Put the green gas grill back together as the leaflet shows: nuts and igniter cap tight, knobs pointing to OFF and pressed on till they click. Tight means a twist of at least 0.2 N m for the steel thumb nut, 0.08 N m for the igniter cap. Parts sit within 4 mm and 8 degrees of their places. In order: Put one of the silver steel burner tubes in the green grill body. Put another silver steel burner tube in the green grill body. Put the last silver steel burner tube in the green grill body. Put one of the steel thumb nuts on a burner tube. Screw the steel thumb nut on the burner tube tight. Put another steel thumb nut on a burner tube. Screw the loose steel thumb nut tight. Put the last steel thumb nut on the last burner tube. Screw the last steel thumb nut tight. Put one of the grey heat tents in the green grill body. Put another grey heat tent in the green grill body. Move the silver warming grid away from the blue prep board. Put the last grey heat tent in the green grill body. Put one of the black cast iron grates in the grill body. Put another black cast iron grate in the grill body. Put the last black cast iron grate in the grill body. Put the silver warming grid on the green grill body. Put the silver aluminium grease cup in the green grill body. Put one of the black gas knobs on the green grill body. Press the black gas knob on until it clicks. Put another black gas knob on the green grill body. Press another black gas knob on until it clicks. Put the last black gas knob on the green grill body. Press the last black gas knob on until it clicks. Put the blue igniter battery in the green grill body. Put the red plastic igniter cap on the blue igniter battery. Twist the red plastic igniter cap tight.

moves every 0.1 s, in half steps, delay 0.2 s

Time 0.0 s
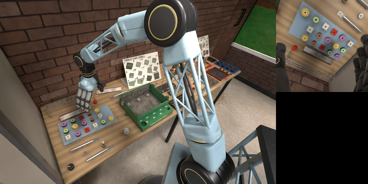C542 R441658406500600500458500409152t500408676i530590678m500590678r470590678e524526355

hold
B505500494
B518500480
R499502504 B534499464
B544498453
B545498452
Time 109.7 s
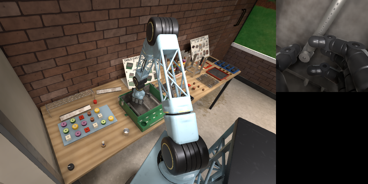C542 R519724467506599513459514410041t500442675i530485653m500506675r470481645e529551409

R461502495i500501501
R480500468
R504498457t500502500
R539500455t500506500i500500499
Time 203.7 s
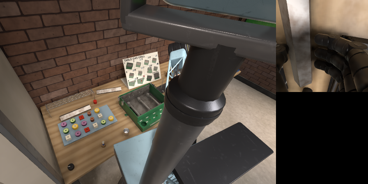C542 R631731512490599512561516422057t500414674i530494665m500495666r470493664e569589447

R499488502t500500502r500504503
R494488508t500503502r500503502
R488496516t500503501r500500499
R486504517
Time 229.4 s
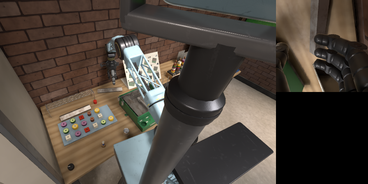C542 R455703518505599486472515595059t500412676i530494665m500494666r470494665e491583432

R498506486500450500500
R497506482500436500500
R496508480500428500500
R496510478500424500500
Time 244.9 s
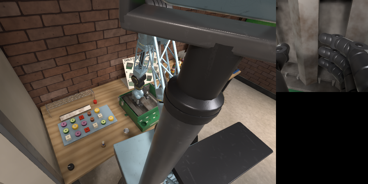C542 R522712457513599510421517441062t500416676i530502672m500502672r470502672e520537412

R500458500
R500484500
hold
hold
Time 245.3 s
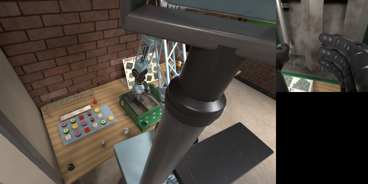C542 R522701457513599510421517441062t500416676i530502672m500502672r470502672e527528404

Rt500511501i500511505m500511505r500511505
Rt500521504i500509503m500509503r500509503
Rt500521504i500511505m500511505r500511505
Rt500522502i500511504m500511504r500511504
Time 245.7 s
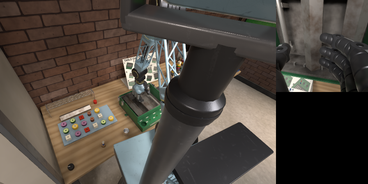C542 R522701457513599510421516441062t500422676i530507675m500507675r470507675e528528404

Rt500522501i500511504m500511504r500511504
Rt500522499i500512503m500512503r500512503
Rt500522498i500512503m500512503r500512503
Rt500520498i500512503m500512503r500512503
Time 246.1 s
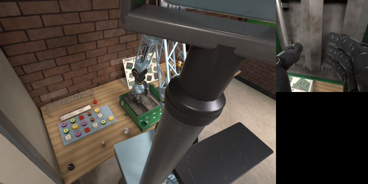C542 R522701457513599510421516441049t500448680i530520680m500520679r470520680e528528404

Rt500517498i500512502m500512502r500512502
Rt500515498i500512501m500512501r500512501
Rt500514498i500512501m500512501r500512501
Rt500514498i500512501m500512501r500512501
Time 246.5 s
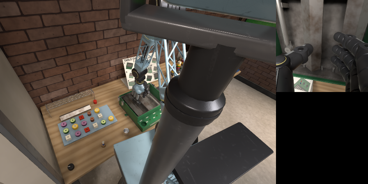C542 R522701457513599510421516441041t500471677i530535683m500535683r470535683e528528404

R500496500t500513497i500512500m500512500r500512500
R498474499500502500500t500511498i500512500m500512500r500512500
R487452498500504500500i500512500m500512500r500512500
R455444495499514502500i500512499m500512499r500512499
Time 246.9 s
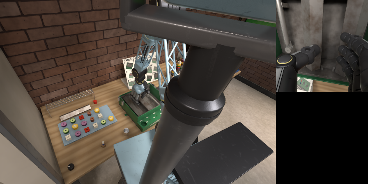C542 R522700457513599509421516442040t500486675i530550684m500550683r470550684e528528403

R421454492497526505500i500512499m500512499r500512499
R391476490497536505500i500512498m500512498r500512498
R377494486496542507500i500512498m500512498r500512498
R373504485496542507500i500512497m500512497r500512497
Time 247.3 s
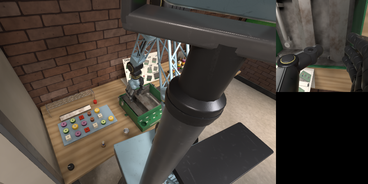C542 R510690456512599507413514453050t500491674i530565683m500565683r470565683e528522396

R373506487496542507500i500512497m500512497r500512497
R373506485498542509500i500511497m500511497r500511497
R373508485499542511500
R375506485501542510500
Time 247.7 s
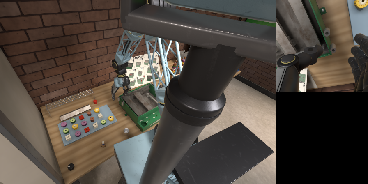C542 R482690453508600501402509483064t500492674i530579680m500579680r470579680e516526397

R375506487501542510500
R373506485501542510500
R372506483501542510500e428526482
R373506485503542510500e426526474
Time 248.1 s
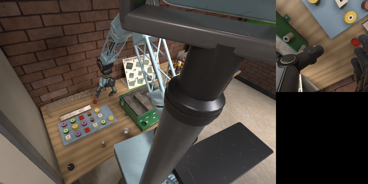C542 R454692449502600500401502515069t500492674i530584678m500584678r470584679e503531396

R372506483505540509500e429528473
R375506485505540509500
R375504485505542509500
R375506485507542508500
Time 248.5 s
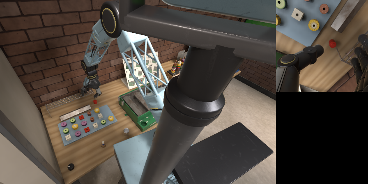C542 R427693446497600502411496545069t500492674i530584678m500584678r470584679e487537391

R377506486506540507500
R392504486506534507500
R409504489506530507500
R433502492506522505500
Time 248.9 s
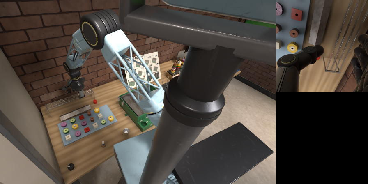C542 R400694443494600506429491570069t500492674i530584678m500584678r470584679e470545384

R455502495505514503500
R476502497502508501500
hold
hold
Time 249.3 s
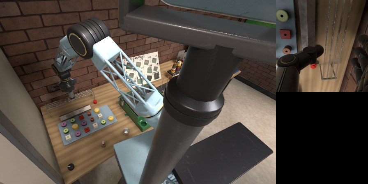C542 R387695441493599511441487580069t500492674i530584678m500584678r470584679e460552377

R502498499501498502500
hold
hold
hold
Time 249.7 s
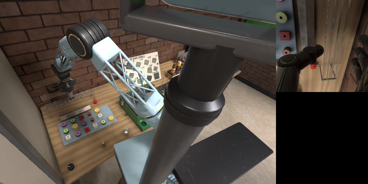C542 R386695441492599511441487580069t500492674i530584678m500584678r470584679e460552377

hold
R502518506
R503538510
R503554510
R502556508500498500500
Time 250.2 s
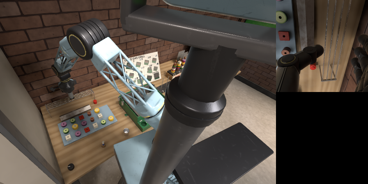C542 R386697442492599511441487579069t500492674i530584678m500584678r470584679e460553377

R504550505
R503544503
R502532499
R502522499
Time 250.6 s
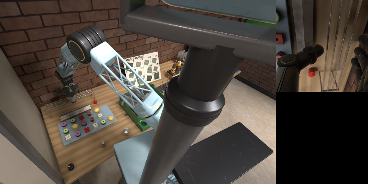C542 R387708443492599511440487579069t500492674i530584678m500584678r470584679e457559381

R500510500
hold
hold
hold
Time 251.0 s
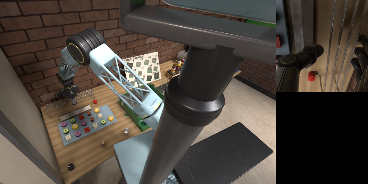C542 R387713443492599511440487579069t500492674i530584678m500584678r470584679e455563383

Rt500519488i500494501m500493501r500494501
hold
Rt500516489i500494501m500493501r500494501
Rt500513488i500494501m500493501r500495501
Rt500516485i500493501m500490502r500493501
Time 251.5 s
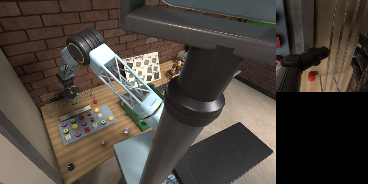C542 R387713443492599511440487579052t500505666i530580679m500580679r470580679e455563383

Rt500515487
Ri500492502
Rt500512490r500492502
Rt500512491
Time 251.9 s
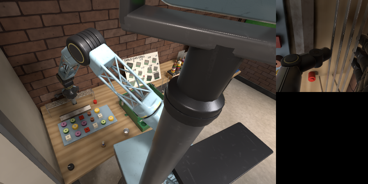C542 R387713443492599511440487579049t500508663i530581678m500580678r470581678e455563383

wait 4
R500496500
hold
hold
hold
R502486501
R502472501
R509460508
R519454515
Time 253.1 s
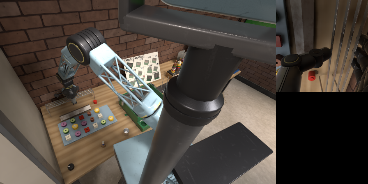C542 R387711443492599511440487579050t500508663i530581678m500580678r470581678e455562383

R538460531
R552468543
R563482552
R569492557
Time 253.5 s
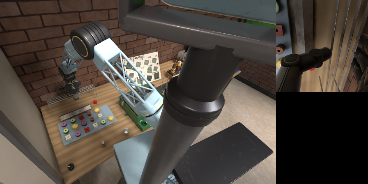C542 R393703448492599511440487579050t500508663i530581678m500580678r470581678e460556383

R571498558
R571500558
R571500558
R571498558
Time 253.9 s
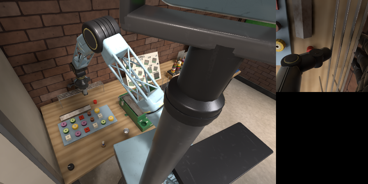C542 R407702460492599511440487579049t500508663i530581678m500580678r470581678e468553391

R571498558
R571498558
R571500558e535500534
R571500558
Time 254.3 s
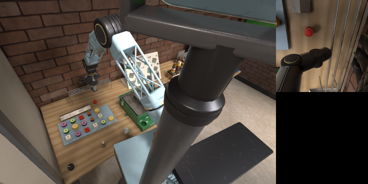C542 R423702473492599511440487579049t500508663i530581678m500580678r470581678e477551400

R566504556
R564508554
R555518544
R541526532
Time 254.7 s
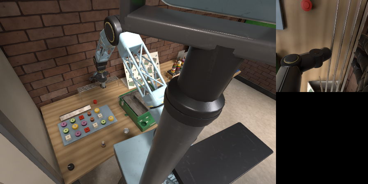C542 R437703485492599510440487579049t500508663i530581678m500580678r470581678e485552407

R522530519
R509526508502500501500
R502514501
hold
